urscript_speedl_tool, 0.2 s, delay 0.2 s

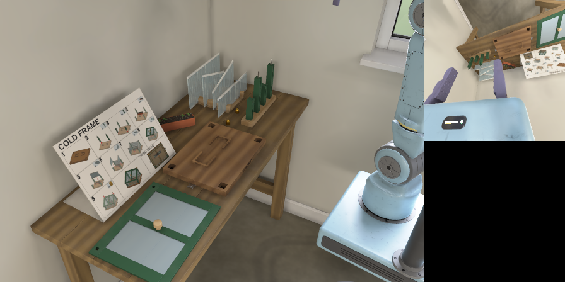R 351 368 1147, 0 100 0, -60 0 -80, 72. Base. Camera 1018, -1 60 80, 100 1 0

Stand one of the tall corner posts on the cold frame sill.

speedl(in_tool([0.000, 0.000, 0.000, 0.00, 0.00, 0.00]), a=5)
rq_move(0)
set_base([0.048, 0.012, -0.14])
